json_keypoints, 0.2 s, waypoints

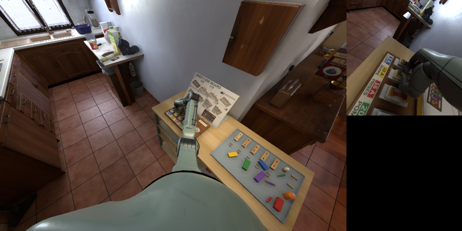R 763 193 875, 0 0 -100, 63 78 0, 0, tips 23 42 128, 25 69 130, 8 53 78, -13 51 69. Base. Camera 103 24 1614, 62 21 -76, 32 -95 0
{"arm": {"points": [762.8, 192.9, 995.5, 756.7, 185.1, 875.4, 769.3, 200.8, 875.5], "thumb": [22.7, 41.7, 128.1], "index": [24.5, 69.0, 130.0], "middle": [8.2, 52.9, 78.0], "ring": [-13.3, 50.8, 68.7]}, "base": [0.0, 0.0, 0.000]}

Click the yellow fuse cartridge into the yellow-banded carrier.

{"arm": {"points": [763.0, 192.9, 1002.3, 755.7, 183.9, 882.3, 770.3, 202.1, 882.3], "thumb": [22.7, 38.7, 128.1], "index": [24.5, 73.0, 130.0], "middle": [8.2, 52.8, 77.4], "ring": [-13.3, 51.6, 68.9]}}
